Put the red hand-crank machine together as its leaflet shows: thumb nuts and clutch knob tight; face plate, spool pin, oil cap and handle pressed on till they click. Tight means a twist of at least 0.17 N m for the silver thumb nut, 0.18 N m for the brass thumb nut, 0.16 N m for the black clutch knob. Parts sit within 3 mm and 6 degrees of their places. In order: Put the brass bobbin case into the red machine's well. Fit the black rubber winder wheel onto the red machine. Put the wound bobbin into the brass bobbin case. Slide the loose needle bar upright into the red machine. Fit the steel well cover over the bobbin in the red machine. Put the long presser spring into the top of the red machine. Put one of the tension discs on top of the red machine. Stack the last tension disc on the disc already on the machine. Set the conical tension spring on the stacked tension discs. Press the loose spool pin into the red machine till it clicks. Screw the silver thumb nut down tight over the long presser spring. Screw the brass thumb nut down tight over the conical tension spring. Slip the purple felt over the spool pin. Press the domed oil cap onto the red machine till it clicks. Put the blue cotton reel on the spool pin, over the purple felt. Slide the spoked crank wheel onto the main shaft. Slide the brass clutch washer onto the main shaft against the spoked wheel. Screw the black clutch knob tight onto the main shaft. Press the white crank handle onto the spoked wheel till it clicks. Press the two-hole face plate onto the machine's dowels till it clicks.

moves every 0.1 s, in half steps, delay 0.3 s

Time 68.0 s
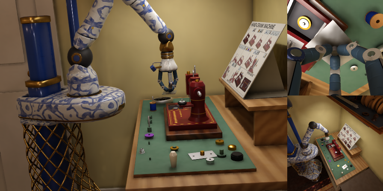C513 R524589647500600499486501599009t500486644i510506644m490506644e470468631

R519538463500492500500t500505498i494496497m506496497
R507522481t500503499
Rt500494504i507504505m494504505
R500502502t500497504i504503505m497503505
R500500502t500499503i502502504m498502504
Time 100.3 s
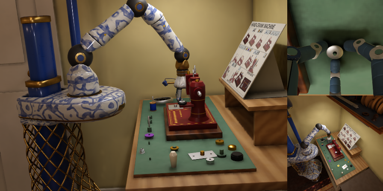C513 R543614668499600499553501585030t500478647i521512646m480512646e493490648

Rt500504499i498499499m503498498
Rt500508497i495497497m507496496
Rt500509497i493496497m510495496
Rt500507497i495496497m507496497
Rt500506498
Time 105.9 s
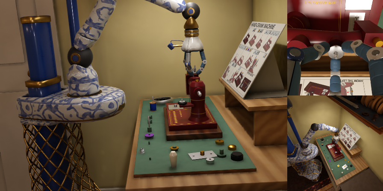C513 R549564612499600500553500585023t500482647i518510646m483510647e474471623

R498510500
R498510500
hold
R500502500
hold
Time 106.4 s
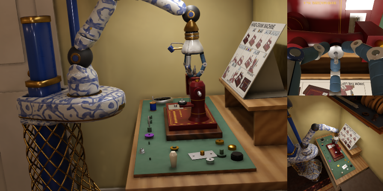C513 R549567613500600500553500585023t500482647i518510646m483510647e475471623

hold
Rt500503499i496499499m503498499
Rt500499500i500500501m501500500
Ri501500500m499500500
Rt500498500i501500500m499501500
Rt500498500i502501499m498501500
Rt500497500i503502500m498501500
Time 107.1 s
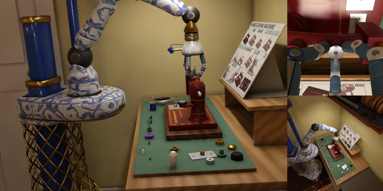C513 R549567613500600500553500585025t500481647i518511647m482511647e475472623

Rt500497500i503502500m496502500
Rt500496500i501501500m498501500
hold
hold
hold
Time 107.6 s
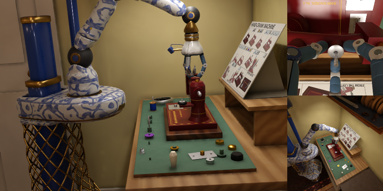C513 R549567613500600500553500585031t500477647i521512646m479512647e475472623

hold
R500478500t500498499i503501500m497501499
R498454502
R492430513t500498500m498501500
R486422530i501501500
R474442558
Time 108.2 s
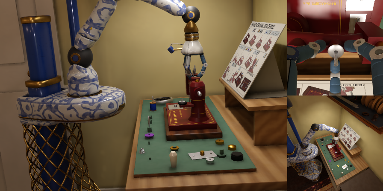C513 R549566613500600500553500585035t500474647i522513646m478513647e474471623

R463476582
R458508593
R460528590
R468542589
R476548588
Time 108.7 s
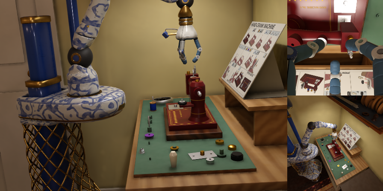C513 R543551624500600500553500585040t500472647i524514646m476514647e465465628

R482556589
R490562586
R499566581
R506570576
R512574573
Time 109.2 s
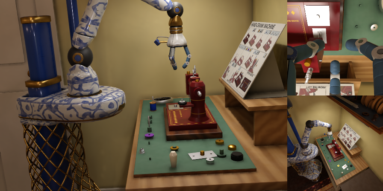C513 R536563648500600499553501585040t500472647i524514646m476514647e464464635

R518576570
R522576568502500500500
R523578565
R523580563
R520578560
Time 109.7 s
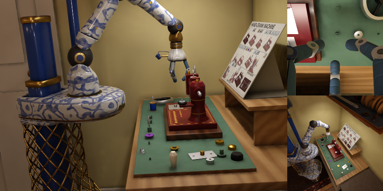C513 R538582668499600499553501585040t500472647i524514646m476514647e476472643

R514568542
R510552525
R505530509
hold
hold
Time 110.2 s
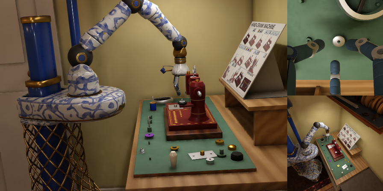C513 R543602684499600499553501585040t500472647i524514646m476514647e489487653

hold
hold
hold
R502514500
R504532501
R504538501
